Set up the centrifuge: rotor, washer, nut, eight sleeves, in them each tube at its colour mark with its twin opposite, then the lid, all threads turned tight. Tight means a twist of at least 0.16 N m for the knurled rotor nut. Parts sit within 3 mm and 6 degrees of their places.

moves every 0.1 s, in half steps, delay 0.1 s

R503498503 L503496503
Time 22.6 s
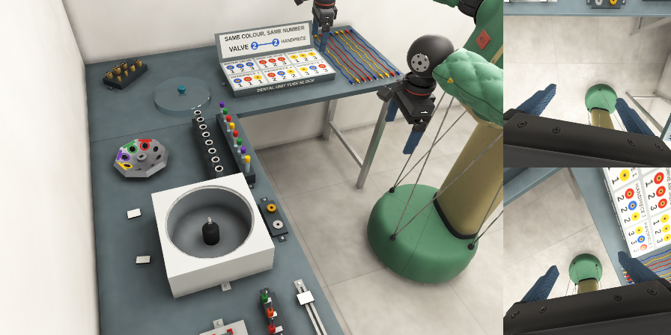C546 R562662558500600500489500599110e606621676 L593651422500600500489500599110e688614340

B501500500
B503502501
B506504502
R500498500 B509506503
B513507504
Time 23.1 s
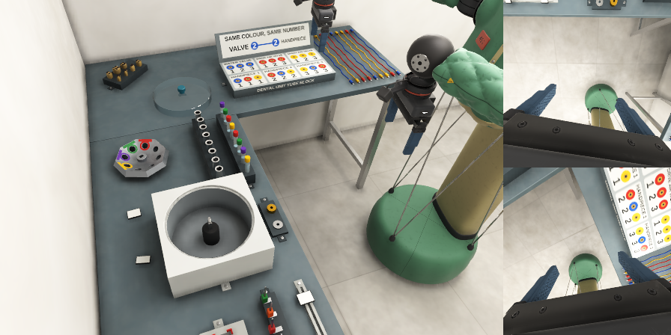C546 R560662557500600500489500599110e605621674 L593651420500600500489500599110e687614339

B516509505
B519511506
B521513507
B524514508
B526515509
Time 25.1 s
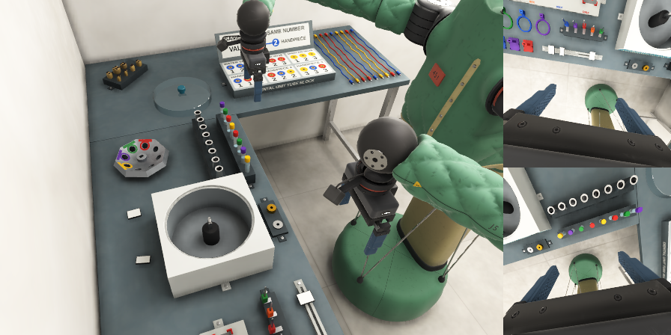C546 R502662482500600501474500597110e530621607 L553651352500600500474500597110e660614287

B532518510
B529518510
B528517510
B525515508
B523513507
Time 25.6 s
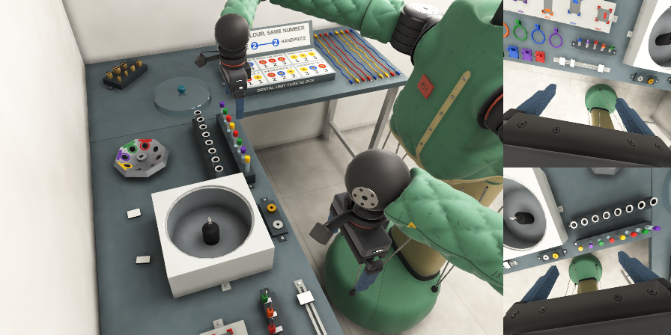C546 R489662463500600501471500596110e513621588 L546651334500600500471500596110e655614273

B520512507
B517510506
B514508505
B511506503
B508505502
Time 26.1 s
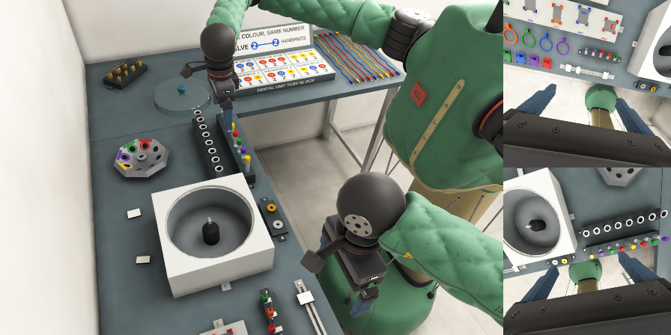C546 R482662451500600501469500595110e501621575 L541651324500600500469500595110e651614263

B504503501
hold
hold
hold
hold
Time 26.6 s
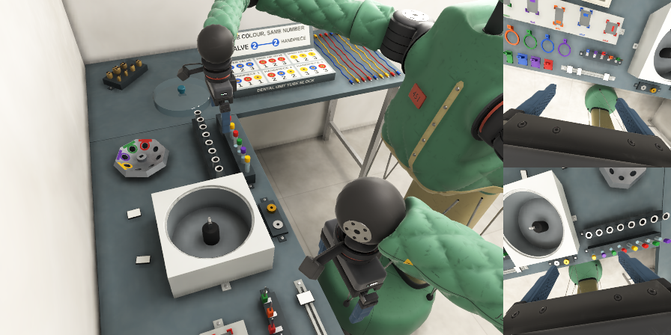C546 R481661449500600500469500595110e500621574 L541651322500600500468500595110e651614262

hold
hold
hold
hold
L502496504 E499500
E486501
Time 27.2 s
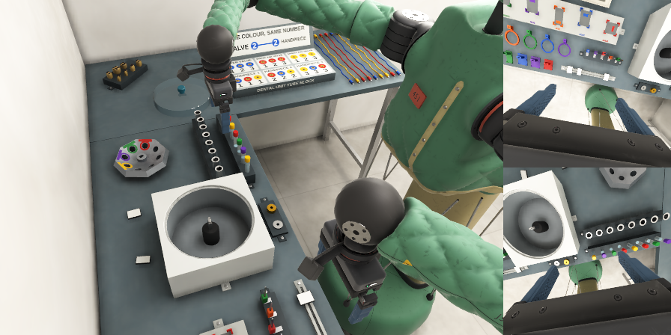C546 R481662449500600501469500595110e500621573 L541651322500600500468500595110e651615262

E459504
E425507
E398509
E388510
E399509
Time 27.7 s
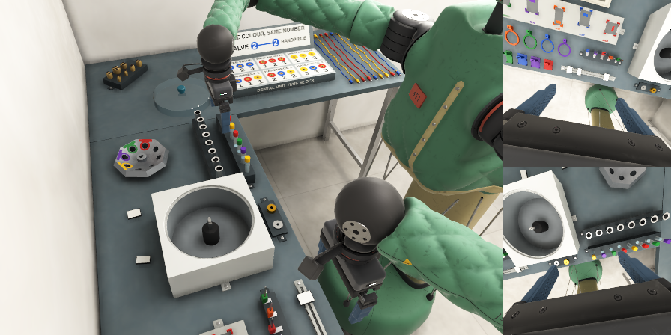C546 R481662449500600500469500595110e500621573 L541651322500600500469500595110e650615262

E429506
hold
hold
hold
hold
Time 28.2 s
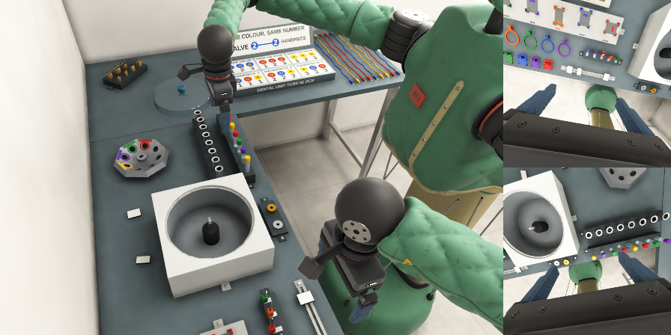C546 R481662449500600500469500595110e500621573 L541651322500600500469500595110e651615262

hold
hold
R490504509500502500460
R475512515500502500460
R451526525500504500460
R432536532500508500460
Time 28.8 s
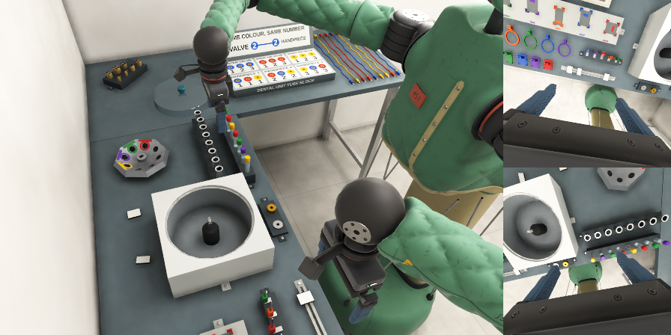C546 R477664451500600501469499595093e500622574 L541651322500600500469500595110e650615262

R420544538500510500465
R416546540498508500500
R416544540498508502500
R416544540500510502500e498518496
R416542538500510502500e494518492
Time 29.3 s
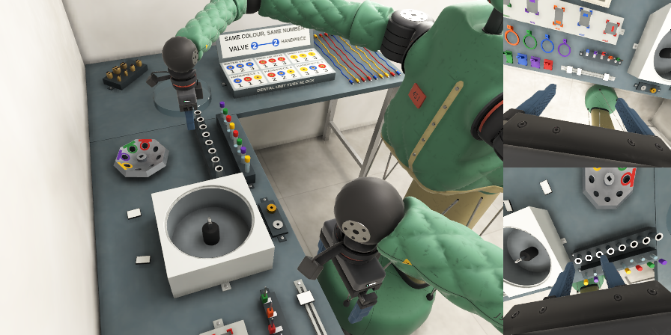C546 R456676460501600500477500597048e502628578 L541651322500600500468500595110e651615262

R414544540500508502500e493518488
R414546540500508502500
R414546541500510502500
R416546540500510500500
R414546541500508500500
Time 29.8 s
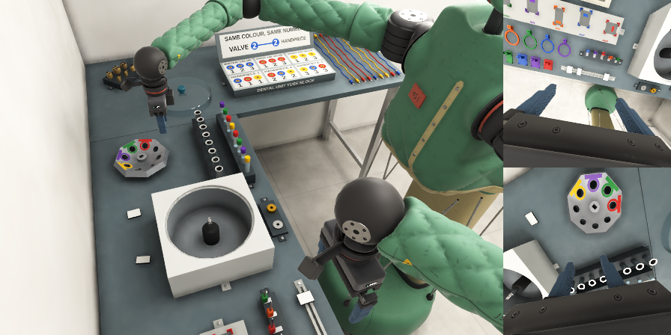C546 R433688470500600500486500599048e502632578 L541651322500600500468500595110e651615262

R418546536498508502500
R422550534498510502500
R439562529500510502500
R457574520500510502500
R477582511500510502500
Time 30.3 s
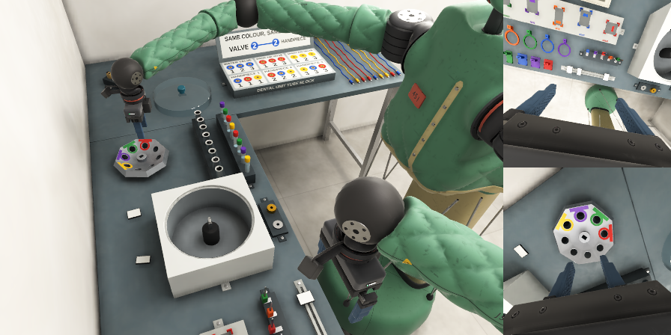C546 R413703479501600500494500600048e499638573 L541651322500600500469500595110e651615262

R492580504500508502500e491532474
R500560502500506502500
R502538502
R502518502500502500500
hold
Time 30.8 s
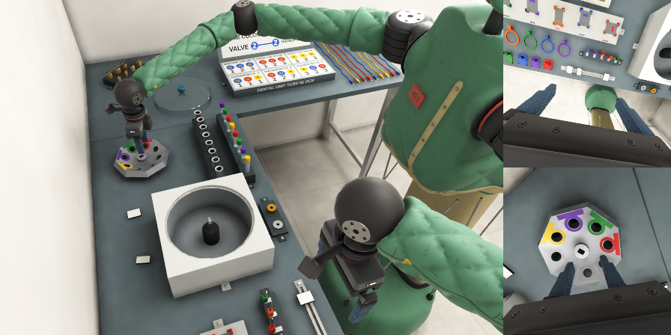C546 R411720480500600500500500600048e499645571 L541651322500600500469500595110e651615262

hold
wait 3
R504496502
R504494502
hold
hold
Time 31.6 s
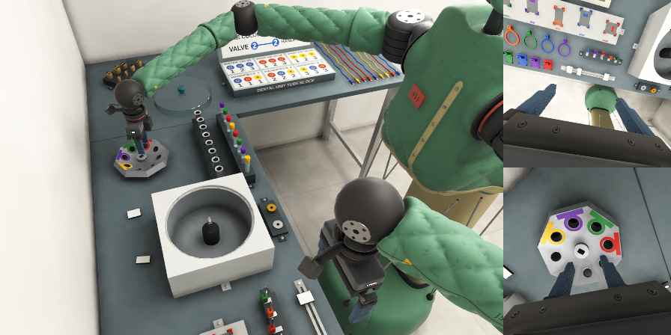C546 R411720480500600500500500600048e499645571 L541651322500600500469500595110e651615262

hold
R494510496
R487522491
R487536489
R489540491500498500500
R496536494
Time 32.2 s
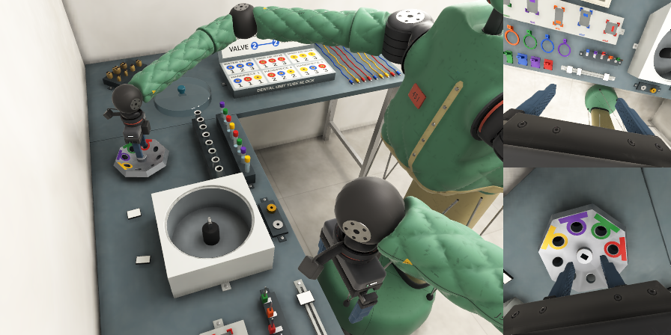C546 R409724478500600500500500600048e498647567 L541651322500600500469500595110e651615262

R500528500
R502514502
hold
hold
R502498502498500500460
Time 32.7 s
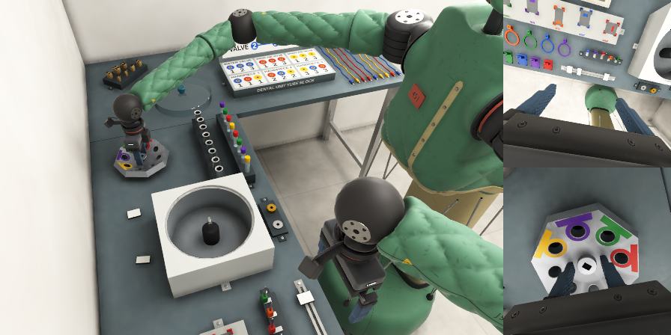C546 R408731477500600500499500600048e497650565 L541651322500600500469500595110e651615262

R502498502498500500460
R502498502500500500460
R502496502500500500464
hold
hold
hold
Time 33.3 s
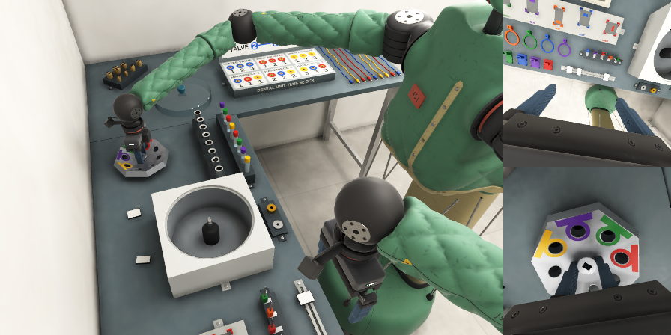C546 R408731477500600500499500600034e497650565 L541651322500600500468500595110e651615262

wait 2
R502482502
R502466502
R500434500500504502500
R502408502500510502500
R502396502500522500500
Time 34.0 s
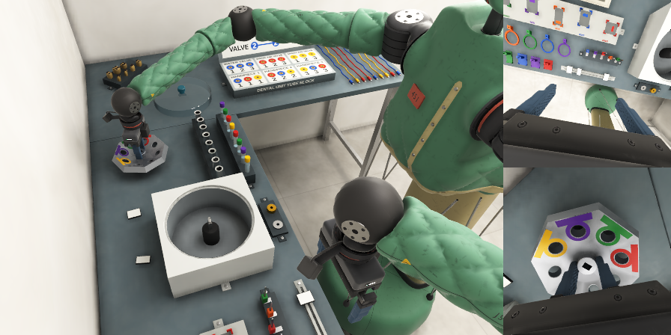C546 R408723477500600500501500600034e497648567 L540651323500600500469500595110e651615262

R502400502500532500500
R502406500500538500500
R502410498500538500500
R508428492500534500500e489474481
R517448481500532500500e489482479
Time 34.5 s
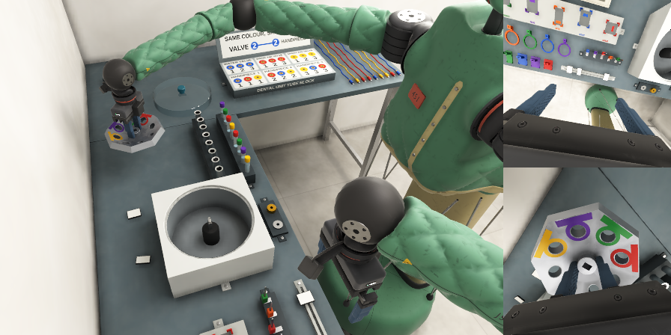C546 R408700477500600500530500595034e497639569 L541651322500600500468500595110e651615262

R532466466500534500500e489494477
R544482452500536500500e491502476
R551490439498536500500e489504473
R557494433498538500500e484506465
R557496435500538500500e484506463
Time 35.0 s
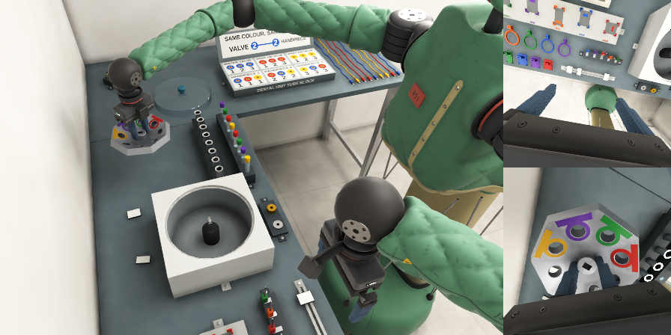C546 R418695465500600500559501580034e496635567 L541651322500600500469500595110e651614262

R557494435500538500500
R557494435500538500500
R557496435500540498500
R557496437500540498500
R557496435498538500500
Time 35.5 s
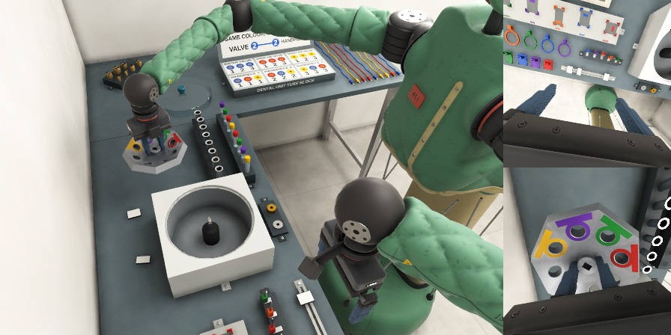C546 R432695448500600500584500554034e494636560 L541651322500600500469500595110e651615262

R555494435498538500500
R557494437500538500500
R559494435500540500500
R557496435500538500500
R555494437500538500500
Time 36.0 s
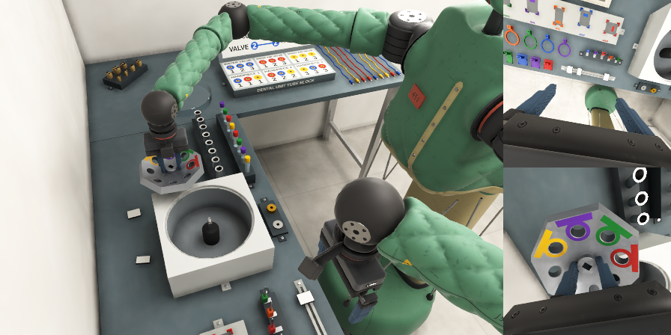C546 R448695428500600500598500518034e490638549 L541651322500600500468500595110e651615262

R557494435500538500500e485502439
R555494437498538500500
R557494437498538500500
R557496437500538500500
R557494435500538500500
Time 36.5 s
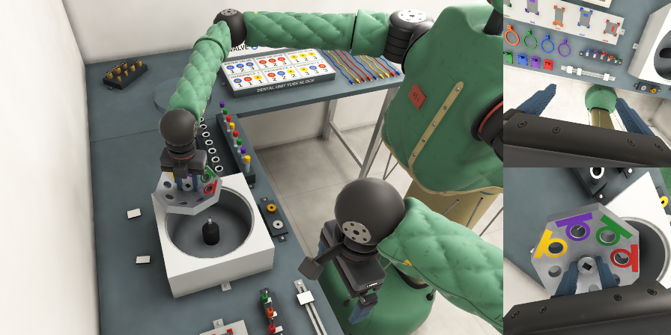C546 R462696412500600500599500486034e488639539 L541651322500600500468500595110e651615262

R553494437500538498500
R549496443500534500500
R540494456498526500500
R529494472498518500500
R514492491
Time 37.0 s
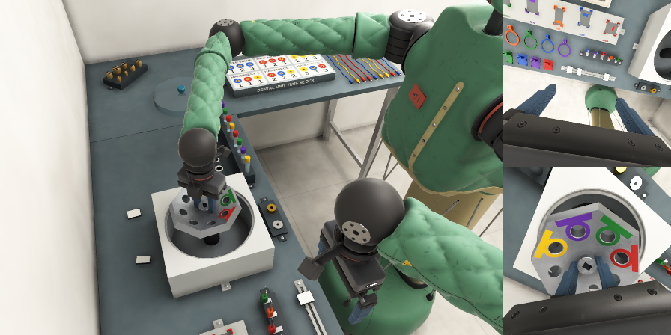C546 R473696397500600500591500458034e486640525 L541651322500600500469500595110e650614262

R506494498500502500500
hold
hold
R504502506
R506512508500500502500
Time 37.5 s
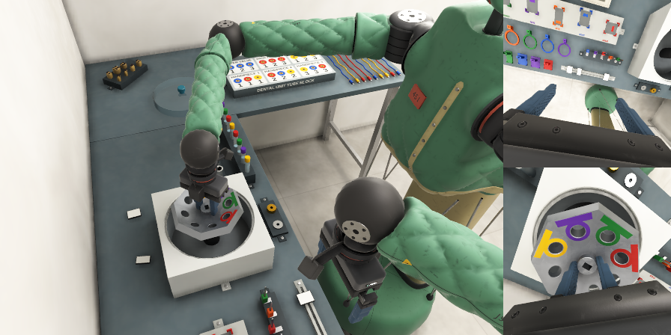C546 R474696396500600500590500456034e485641523 L541651322500600500469500595110e650614262

R504520508
R502520506
R500520504
R502518502
R502518502
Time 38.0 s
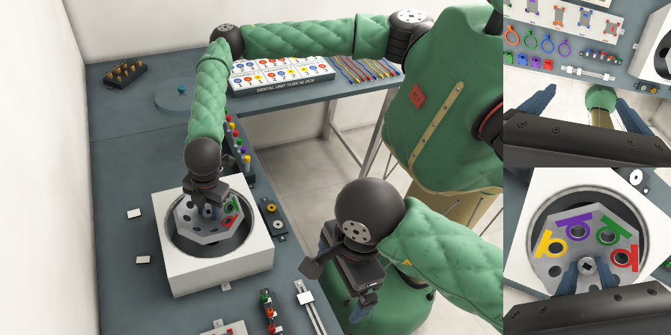C546 R475703397499600500590501456034e486644524 L541651322500600500468500595110e650614262

R502518502
R502518502
R502516502
R502514502
R500512502
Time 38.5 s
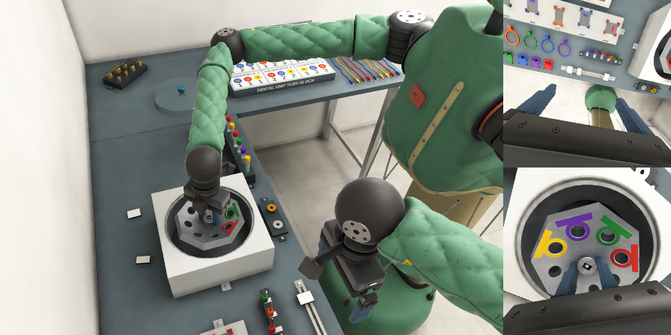C546 R475709397499600500590501456034e486647524 L541651322500600500469500595110e650614262

R500512502
R502514504498500502510
R502508504e499502490
R502500502500500500500e499500488
hold
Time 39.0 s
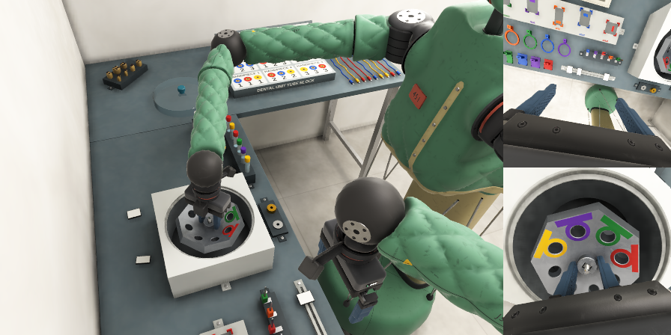C546 R475713397499600499590501456044e486648524 L541651322500600500468500595110e650614262

hold
hold
hold
R500480504
R502460504500498500500
R506438504500490500500
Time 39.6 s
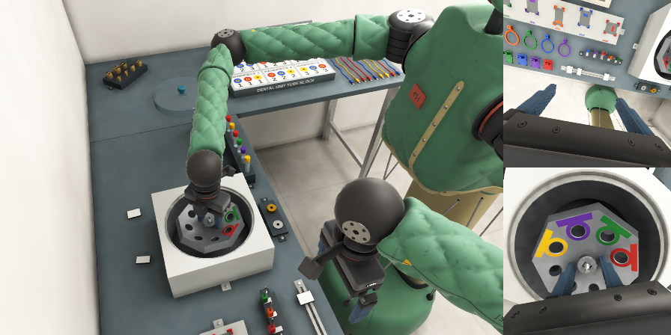C546 R475710397499600500590501456044e486647524 L541651322500600500469500595110e650614262

R516430505500482500500
R545446514500474500500
R575472522500470500500
R598492529500468500500
R606498533500468498500
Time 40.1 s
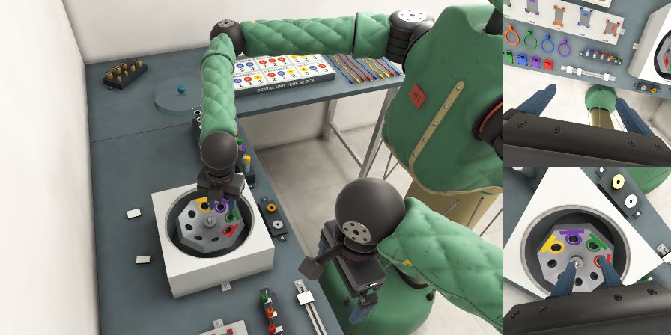C546 R486699400499600499597501475044e486642527 L541651322500600500468500595110e650614262

R612502532500468498500e503506510
R612502532500468498500e502504504
R612504532502466500500
R606512531502466500500
R583538524500464498500
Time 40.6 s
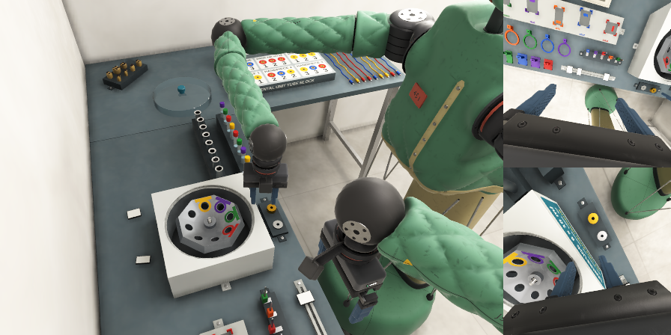C546 R515701408499600500600501505044e487642531 L541651322500600500468500595110e650614262

R551568517500466498500
R525590511500470498500
R508596504500474500500
R502578502500484500500e504536494
R500550502e502522494
